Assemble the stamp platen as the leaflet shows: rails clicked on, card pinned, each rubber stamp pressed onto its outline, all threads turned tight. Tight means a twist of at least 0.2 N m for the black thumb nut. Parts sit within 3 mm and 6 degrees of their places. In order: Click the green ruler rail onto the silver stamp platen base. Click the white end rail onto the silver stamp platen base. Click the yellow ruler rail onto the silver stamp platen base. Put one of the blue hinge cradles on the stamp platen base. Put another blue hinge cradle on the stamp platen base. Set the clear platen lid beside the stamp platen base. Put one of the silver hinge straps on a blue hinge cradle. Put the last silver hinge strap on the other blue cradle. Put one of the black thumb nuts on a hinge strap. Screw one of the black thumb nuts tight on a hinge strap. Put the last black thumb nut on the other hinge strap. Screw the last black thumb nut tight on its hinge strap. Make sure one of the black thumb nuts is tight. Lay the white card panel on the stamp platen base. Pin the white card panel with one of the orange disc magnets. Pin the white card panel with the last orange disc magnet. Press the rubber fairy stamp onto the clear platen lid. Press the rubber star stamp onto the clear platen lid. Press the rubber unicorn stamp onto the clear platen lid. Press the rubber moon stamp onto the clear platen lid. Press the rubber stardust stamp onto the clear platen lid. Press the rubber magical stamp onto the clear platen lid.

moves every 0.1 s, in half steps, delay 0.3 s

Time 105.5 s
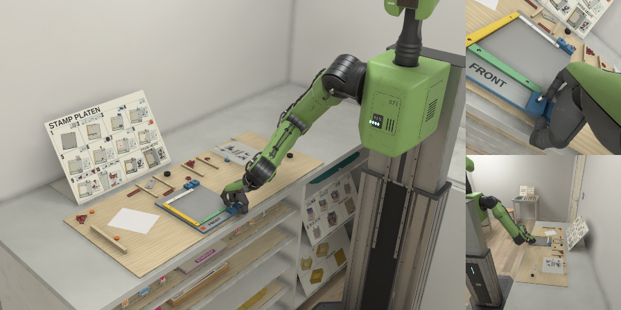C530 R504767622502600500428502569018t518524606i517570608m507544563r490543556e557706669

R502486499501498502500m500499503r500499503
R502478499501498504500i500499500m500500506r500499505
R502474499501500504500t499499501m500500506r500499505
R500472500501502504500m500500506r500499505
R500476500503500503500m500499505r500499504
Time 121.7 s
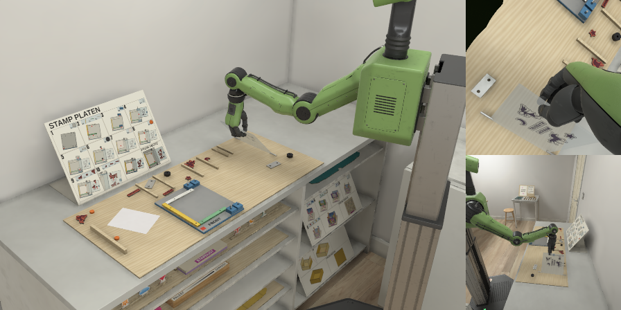C530 R515737715543577547448564443000t516552620i522566624m506566624r490542556e567697678

R502466501e501468502
R502452501e501456502
R502444499e499454502
R502448499e499456502
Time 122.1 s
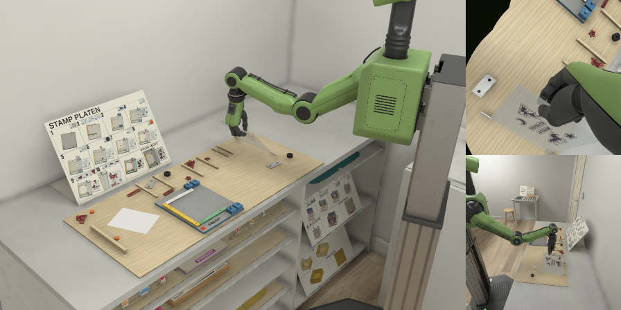C530 R515734715544577547448564443000t516552620i522566624m506566624r490542556e567694678

R501456502e501458502
R501460502e501458502
R501458502e501458502
R502460501e501460502
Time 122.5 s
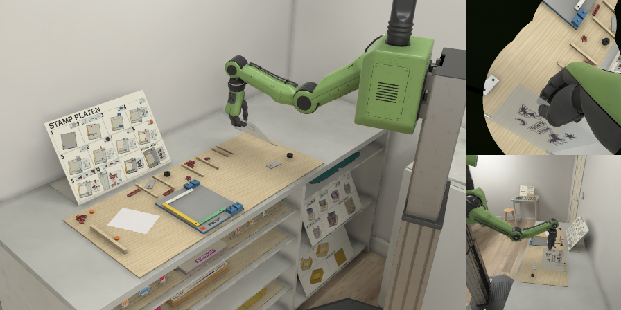C530 R515723714543577547448564443000t516552620i522566624m506566624r490542556e567684678

R502470501e502462501
R502486501e502478501
R502496501t505530479r500501500
hold
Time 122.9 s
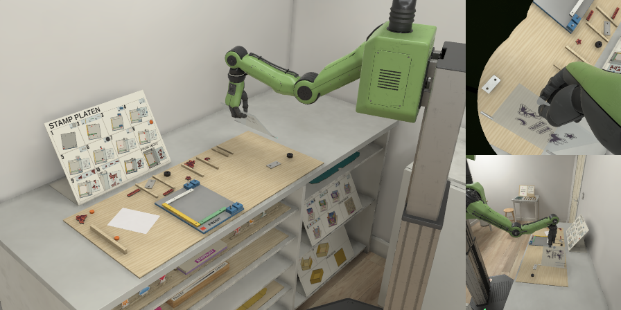C530 R515715714543577547448564443000t516552620i522566624m506566624r490542556e567675678

hold
hold
hold
B500500509
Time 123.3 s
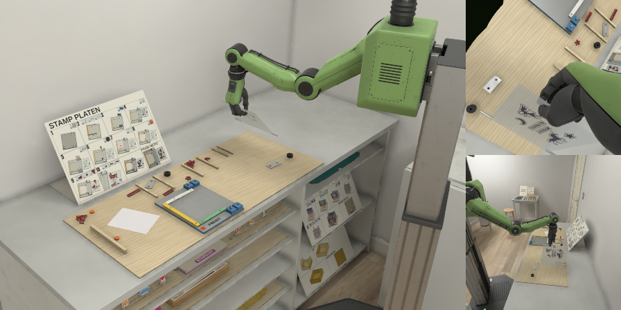C530 R515714715544577547448564443000t516552620i522566624m506566624r490543556e567675678

B500500524
R500498500 B500500536
R498498499 B500500533
B499500518
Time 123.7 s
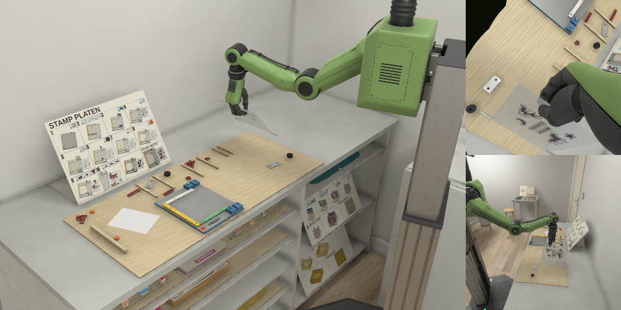C530 R513714713543577547449564443000t516552620i522566624m506566624r490543556e565675676

R505498505 B492500511
R508498506 B477500517
B463499529
R509492493 B454499537
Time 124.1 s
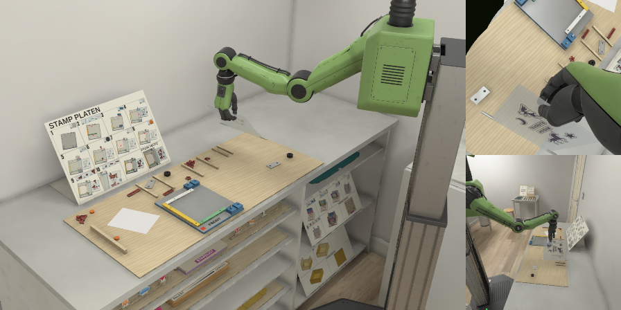C530 R504714703539577551453564439000t516552620i522566624m506566624r490543556e561675672

B455498537
B463499530
B479500516
R495506512
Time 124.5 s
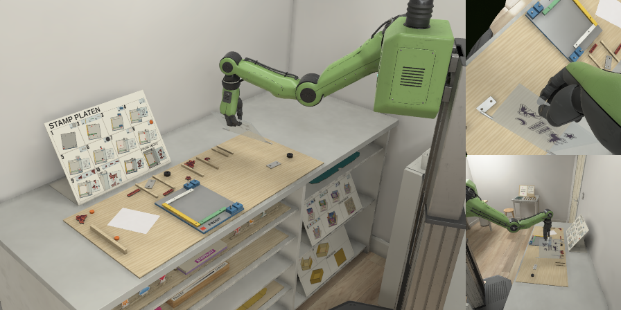C530 R513714685533577554460564434000t516552620i522566624m506566624r490543556e571675660

hold
hold
hold
Rt505529480i499481493m500480490
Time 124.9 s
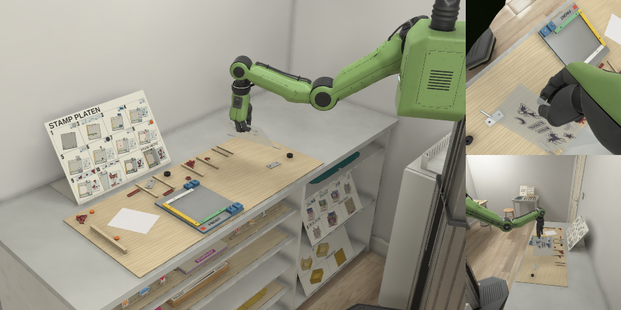C530 R516714681532577555462564433000t516552620i522566624m506566624r490543556e575675657

hold
hold
hold
hold
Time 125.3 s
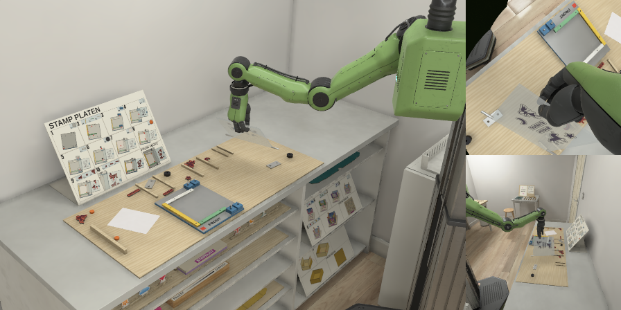C530 R516714680532577555462564433000t516552620i523566624m507566624r490543556e574675657

hold
R501498498501510502500
R501500496501522502500
R500502494501532502500
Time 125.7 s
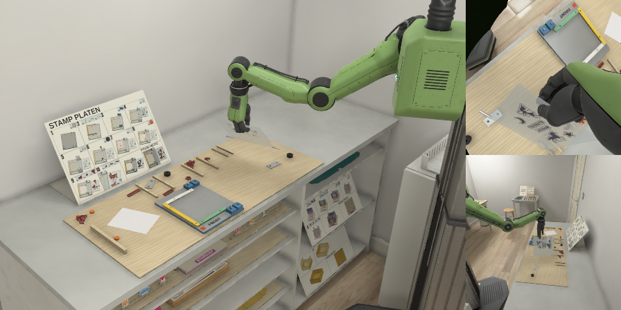C530 R515714681532577555462564433000t517552620i524565624m508566624r490543556e574675657

R499504490501540502500
R501502487501546502500
R500502485501548502500m497479489
R498504484501550502500
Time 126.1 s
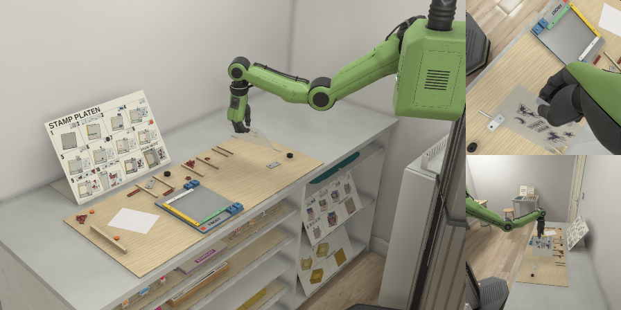C530 R516715679541577549449563442000t517552620i524565624m508566624r490543556e574674657

R498504484501550502500
R496502487501550502500
R496504487501550502500
R494504485501550504500
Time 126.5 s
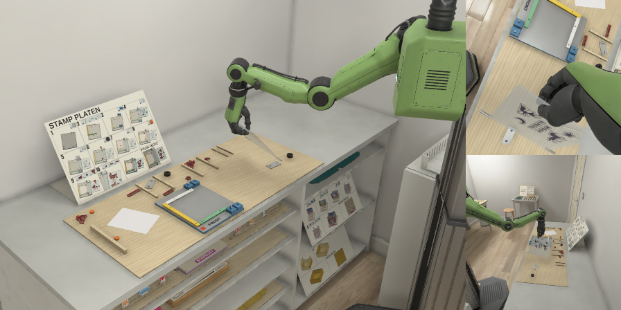C530 R516716675555578531431563464000t516552620i523565624m507565624r490543556e574674656

R494504485501550502500
R492502488501550502500
R490502488501550502500
R490504488501550502500
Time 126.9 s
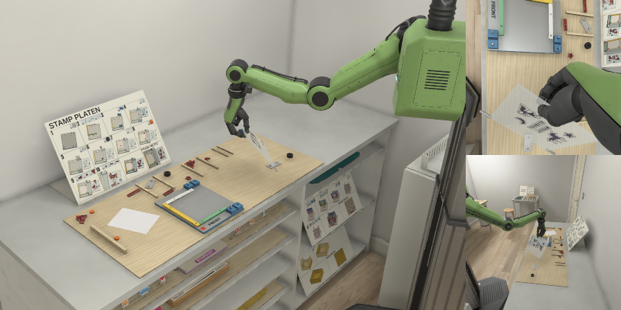C530 R515717670561579509421561493000t516552620i523565624m507565624r490543556e573674655

R489502489501550502500
R489502489501550502500
R487502489500550500500
R487504491500550500500
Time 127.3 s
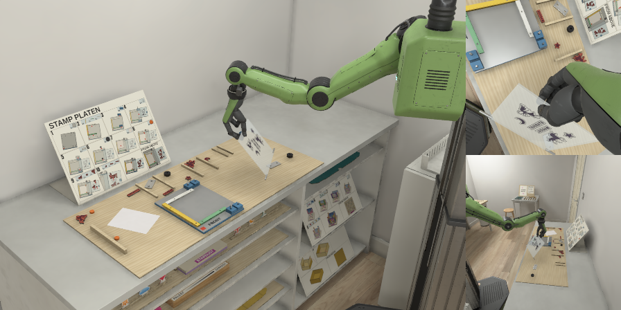C530 R512718666559580486424561522000t516552620i523565624m507565624r490543556e573674655

R485502492501550502500
R486504494501550502500
R486504494500550500500
R486502494500550500500
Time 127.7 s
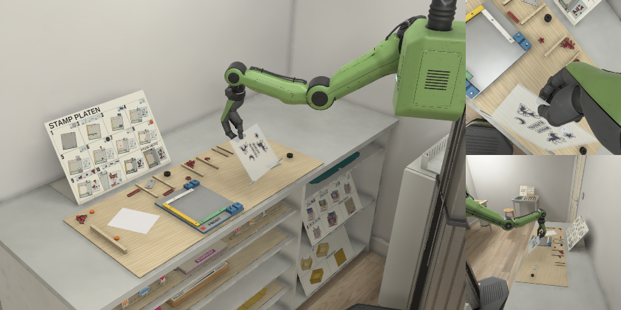C530 R509719663549580465437560549000t516552620i523565624m507565624r490543556e573673655

R484502496501550502500
R485502498501550502500
R487502497500550500500
R487502497500550500500
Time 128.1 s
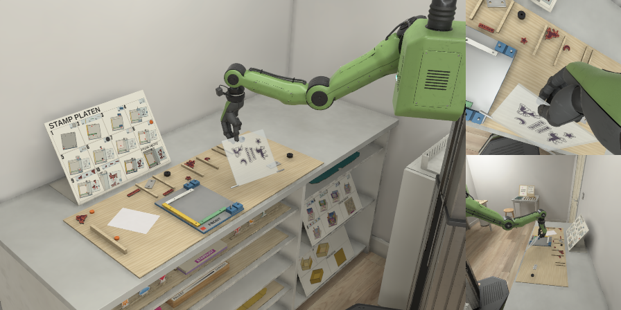C530 R505720661532580450459559569000t516552620i523565624m507565624r490543556e572673654

R485502500500550500500
R486502502500550500500
R486502502500550500500
R488502501500550500500
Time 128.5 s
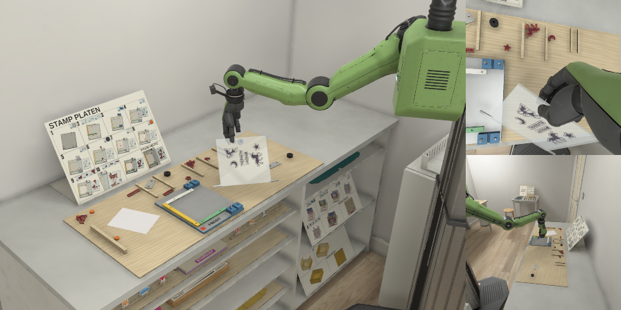C530 R501721660510581442487559580000t516552620i523565624m507565624r490543556e572673654

R488502503501550502500
R488502503501550502500
R490502503500550500500
R490502503498548501500
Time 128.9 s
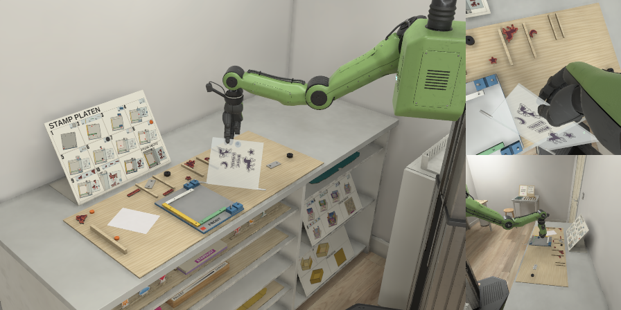C530 R497721661488580442517559579000t516552620i523565624m507565624r490543556e572673653

R493502504500544500500
R495502504500536500500
R496500501500528500500
R498500499500516500500
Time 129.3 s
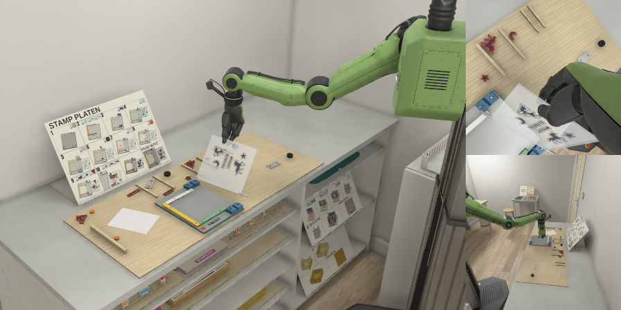C530 R494722662467580450544560567000t516552620i523565624m507565624r490543556e571672653

R499498498
hold
hold
hold
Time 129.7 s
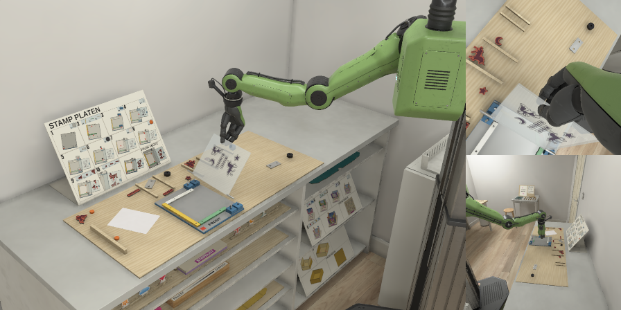C530 R493723664459580457555560558000t516552620i523565624m507565624r490543556e571672653

hold
R501500496
R500500492498500501500
hold
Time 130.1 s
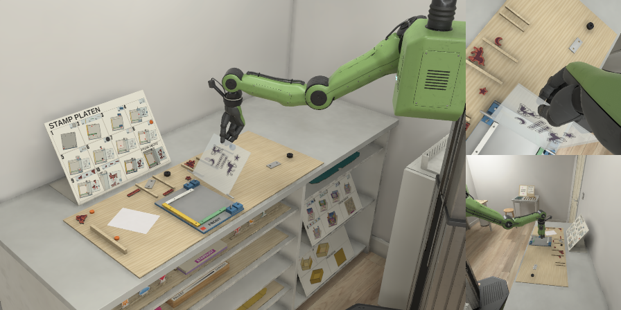C530 R493722664459580456555560558000t516552620i523565624m507565624r490543556e571672653

hold
hold
R499508496499498498500
R498516492498496494500
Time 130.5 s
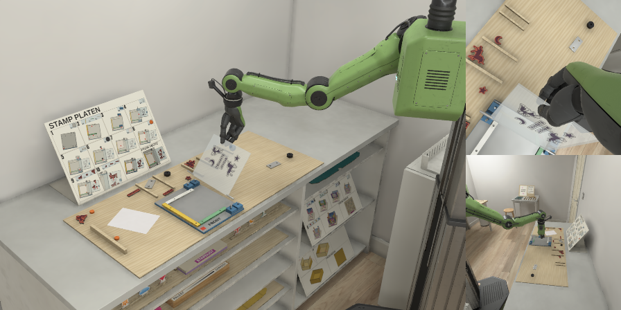C530 R493723663459580456555560558000t516552620i523565624m507565624r490543556e571672652

R499520490498494492500t504528481i498482494m498479488
R500518492498496494500
R500514494
R501508496m501480490
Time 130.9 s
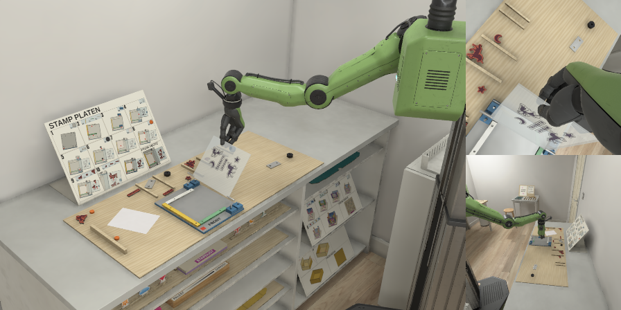C530 R493725662462581455555559559000t516552620i523565624m507565624r490543556e569670652

R501506498500498500500
R499506498
R499504498
Rm498479488
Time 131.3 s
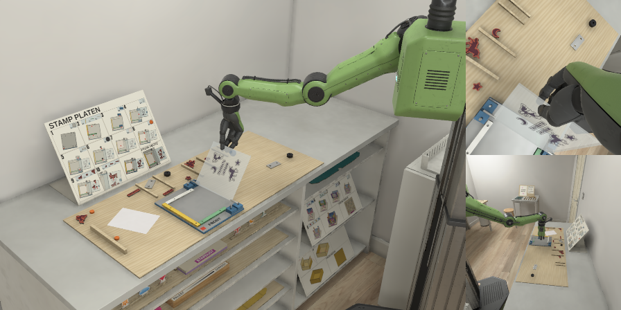C530 R493728661464581454555558559000t516552620i524566624m506565623r490543556e569669652

hold
hold
R501500498
R502504499
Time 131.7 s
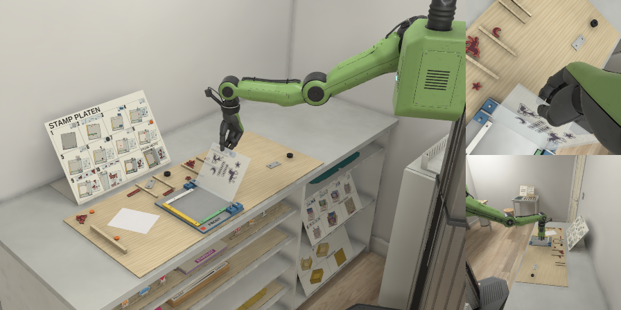C530 R493729661464581454555558560000t517552620i524565624m507565624r490543556e569668652

R502506499501500502500
R501504498
R501504498501500502500
R501504498
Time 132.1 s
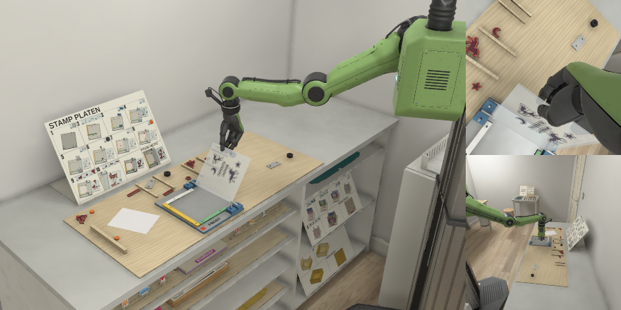C530 R493730662464581454555558560000t517552620i524565624m507565623r490543556e569669652

hold
hold
hold
R501500498
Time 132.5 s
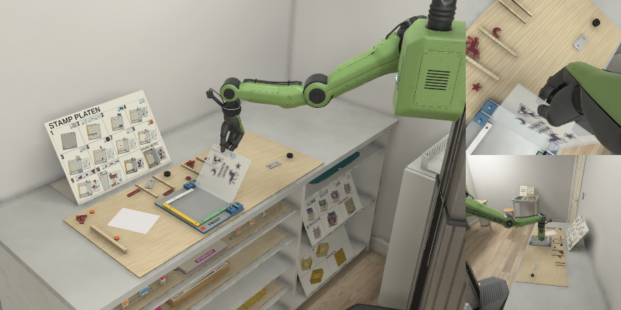C530 R493731662463581454554559560000t517552620i524565624m507565623r490543556e570670652

R501502498501500502500
R501502498
R499502498
R499504498
R499504496
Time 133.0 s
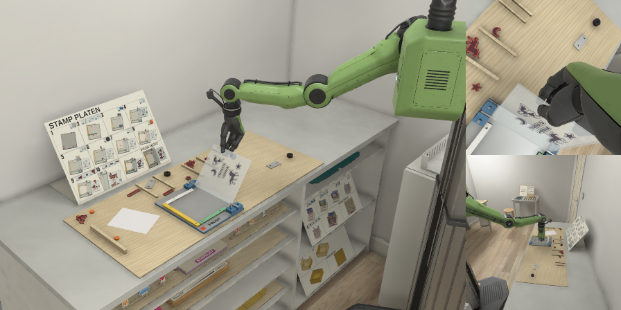C530 R494732662462580454554559560000t517552620i524565624m507565623r490543556e570671652

hold
hold
hold
R501500498t502515492i499491497m499489495
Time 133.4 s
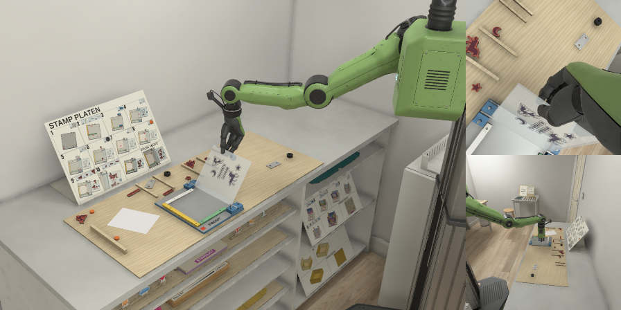C530 R493732662462580454554559560000t517552620i524565624m507565623r490543556e570671652

Rt499500500i500499500m500499500
Rt500499500i500501500m500501500
Rt500498500i500503500m500502500
Rt500497500i500503500m500503500
R499500498t499485502i500508500m500508500r500499502
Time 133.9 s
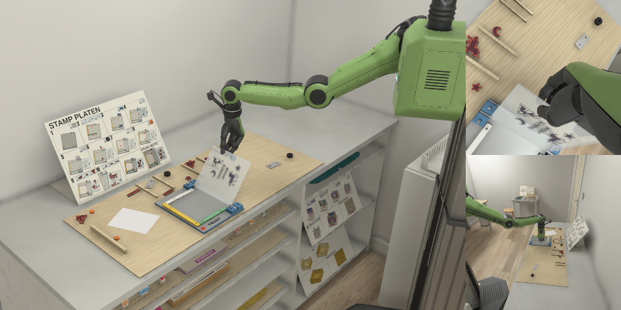C530 R494732662462580454554559560002t517550621i524567625m507567624r490543556e570671652

Rt499475503i500512500m500514500r500499505
Rt499477503m499514501r500499505
Rt499485502i499506501r500499506
Rt499492501i499503501m500500501r500499505
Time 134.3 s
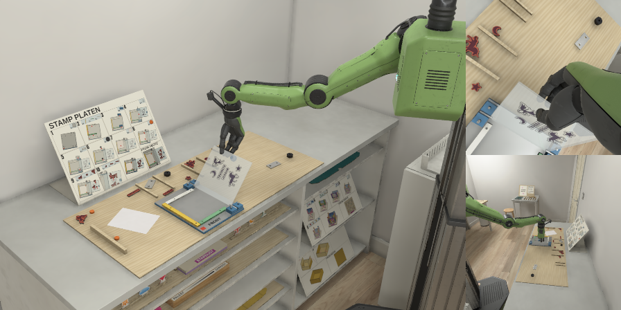C530 R494733662462580454554559560025t516536623i524576625m507576624r490542558e570671652

Rt500496500m500495500r500499504
Rm500493500
Ri500498500m500493500
Ri500495500m500494500
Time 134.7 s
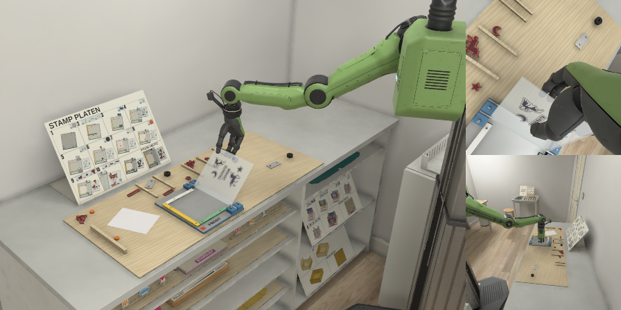C530 R494733662462580454554559560047t515520624i524583626m506582625r490541565e570671652

Ri500494499
Ri500493499m500497499
Ri500495500
R498500501
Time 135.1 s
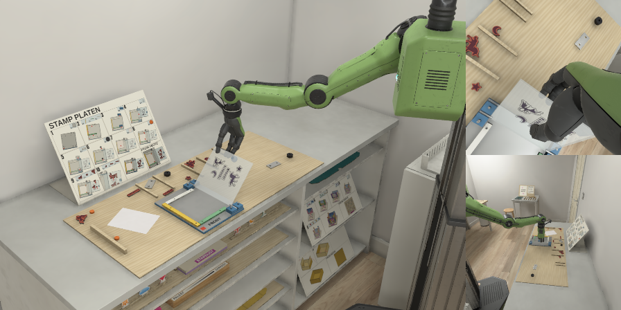C530 R494733662462580454554559560043t515520624i523579625m506576626r490540566e570671652

hold
Rm501500500
Rm500501500
Rm500502500
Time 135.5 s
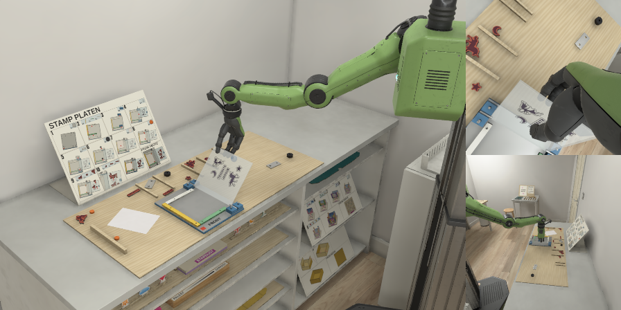C530 R493733662462580454554559560040t515520624i523575626m507575625r490540566e570670652

R502500501501502502500
R505506505501504504500m500500501
R511514509501506504500m500498500
R515524517502506501500m500498500
R518534520
R520540521501500498500
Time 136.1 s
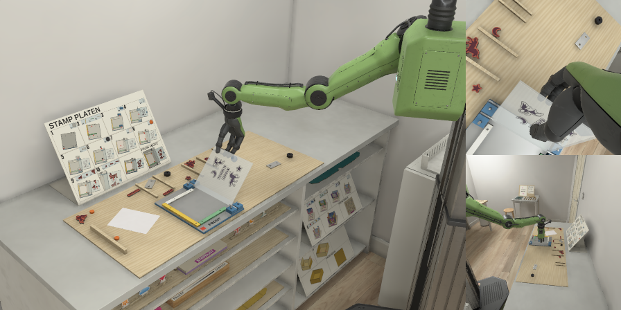C530 R494734663460580456554560559040t515520624i523575626m506576625r490540566e572674652

R520544521501500498500i501499499
R517546518502500499500m500499500
R514548515502500499500
R512546513i500499500
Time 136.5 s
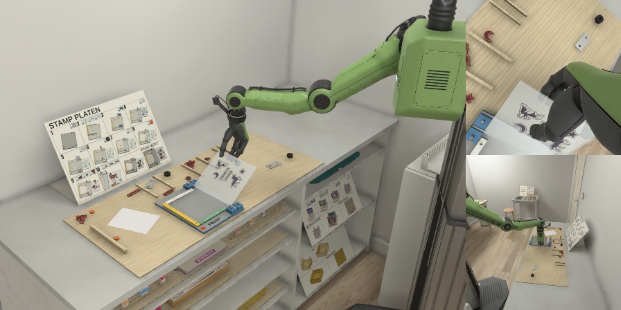C530 R498741667460581457555558559040t515520624i524575626m506575625r490540566e575676654

R508544512
R507542509
R504536507501502502500i499498500
R505530505501502504500
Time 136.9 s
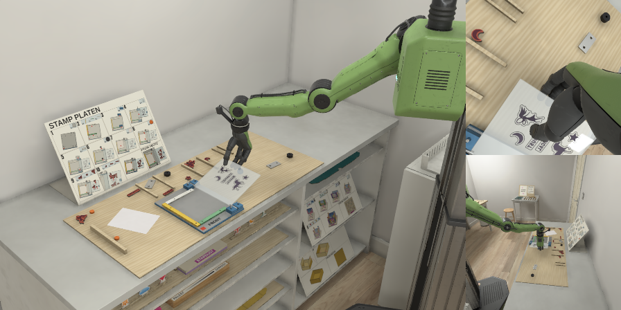C530 R501752670460582458556557560040t515520624i525575625m506574625r490540566e574674656

R503522503502502506500
R502518501502502506500
R502512501501502504500
R508508508
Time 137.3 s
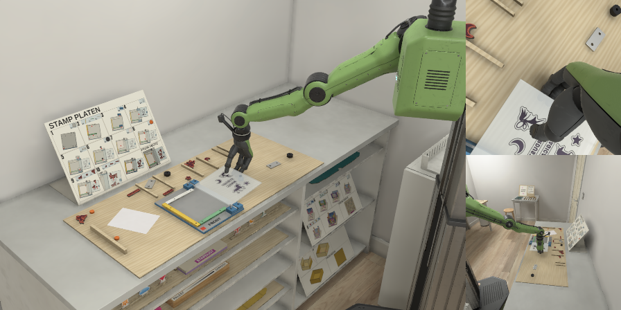C530 R502759671458581459555558560039t515520624i524574625m506574625r490540566e571671656

R513502515501500496500i500499501
R516500520500498494500
R514496519500498494500
R511482511500498494500i500501499
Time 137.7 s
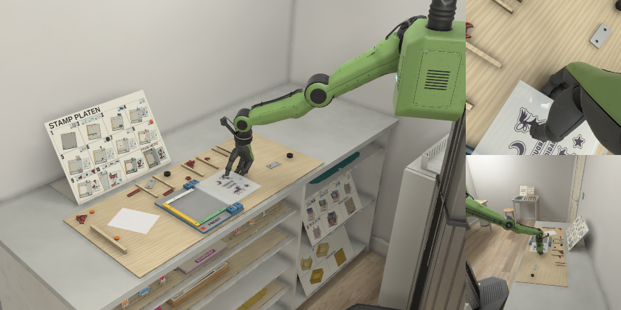C530 R503762672457581460555558560039t515520624i524574625m506574625r490540566e572672657

R505462505
R505456503501500498500i500501500
R505458503
R502474499
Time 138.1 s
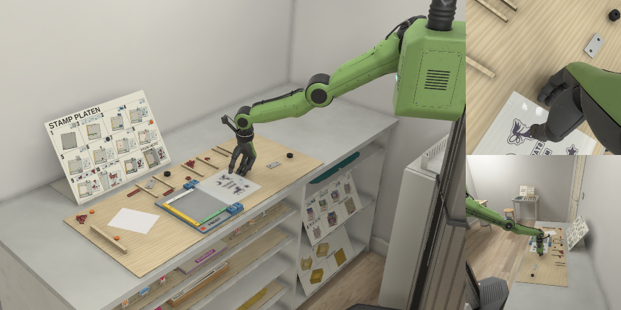C530 R505759675461583460557556561039t515520624i524573625m506574625r490540566e576677658

R499490498
hold
hold
R500470500
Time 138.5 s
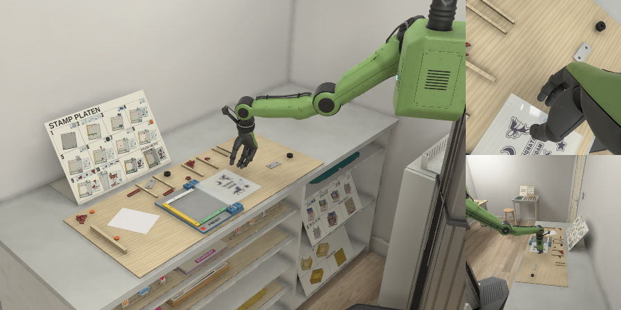C530 R506752676461584461557555561039t515520624i524574626m506574625r490540566e580680658

R500446500
R500458500
R500486500500500500500
hold
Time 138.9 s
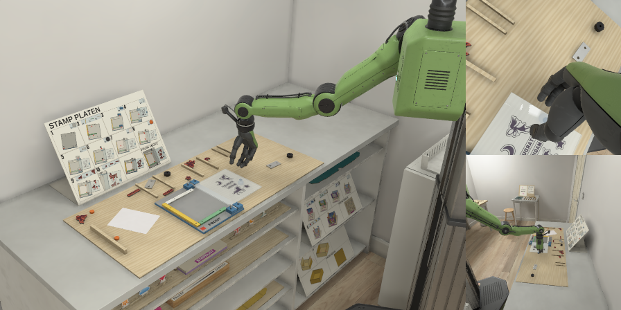C530 R506747676461584461557555561039t515520624i524574626m506574625r490540566e581681658

hold
R499500498
Rt500496501i500505501m500496498
Rt499487502i497515502m499483488
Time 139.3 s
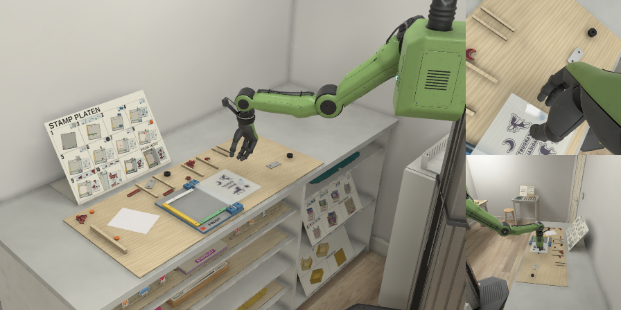C530 R506744676461584461557555561039t515520624i524574626m506574625r490540566e581682658

Rt500477501i495525500m499471468
Rt500474498i493524497m500476459
Rt500482497i494515496m501489465
Rm501497485
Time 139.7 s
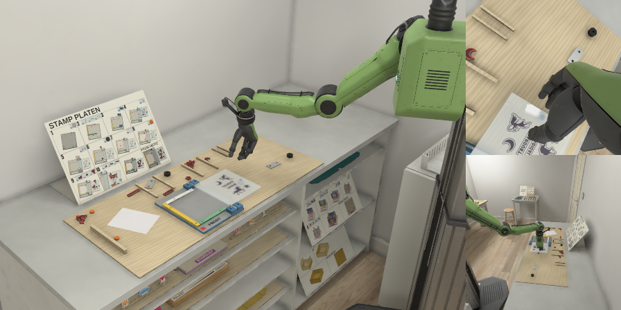C530 R506744675461584461557555561051t515506626i521591628m505555610r490540566e581682657

Rm500499494
Rm500500497
R503500503t500504501i500496501
R514506519504500501500t500511501i500489501
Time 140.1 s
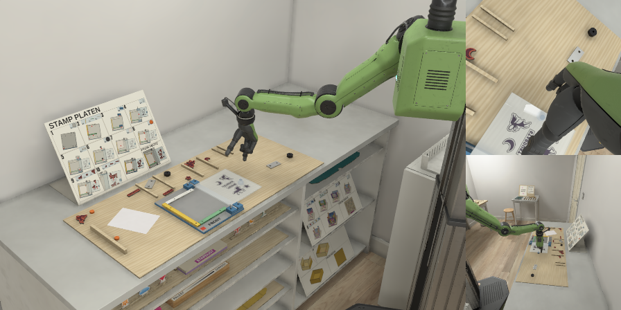C530 R506744675461584461557555561070t515489623i515605624m506543577r490540566e581682657

R529514538506498500500t500514501i500488501
R548520555511496501500t500512498i500487495
R563524572515496500500t500510492i500487487
R576524579516494500500t501512484i501487483
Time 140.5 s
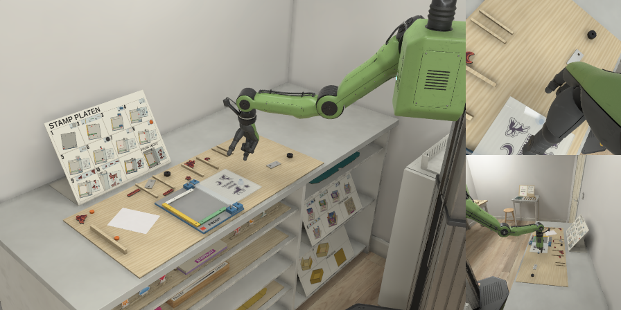C530 R510746681462585464556553564052t515501625i515593625m506543574r490540566e584684659

R583520581518492499500t501510485i501490488
R590518579520490499500t501511490i501491495
R592514576522488496500t500504496i500497499
R596512575522486496500t500503499i500497500
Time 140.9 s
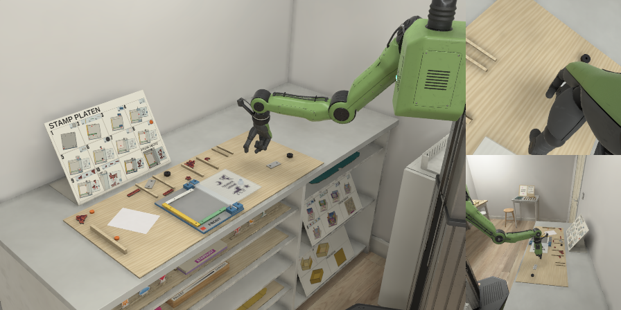C530 R525751696463589472554545572031t516514610i516577608m506543574r490540566e599692666

R595512573524484496500t500501499i500498499
R598510570523480494500t501509498i502491497m500500498r500500498
R600504570525478491500t500501500i500498500m500501500r500499500
R602500567524474489500t501507498i501493498m500500498r500500499
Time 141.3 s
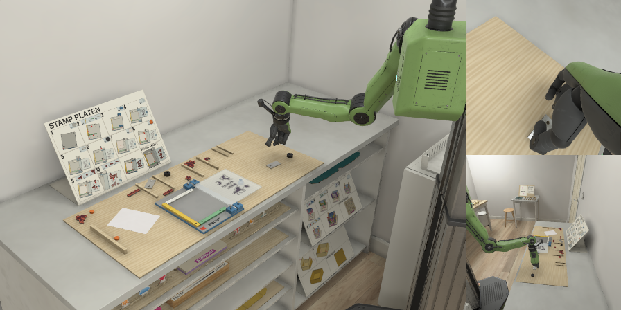C530 R546754713468593484546530583023t516520607i517572607m506543574r490540566e619696675

R602496561526468489500t500498501i499504502m500500501r500500501
R597496552523462487500
R590498541521460486500
R581504529517456485500
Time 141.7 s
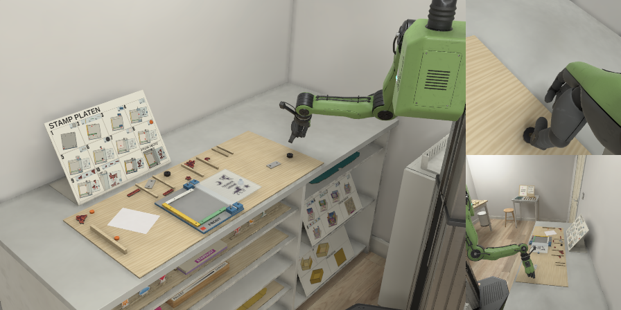C530 R568754728478597496530511595014t517526605i518566606m506544573r490540565e642693684

R572508519512454484500
R565512511510456483500
R557514505506458484500
R546512500505466488500
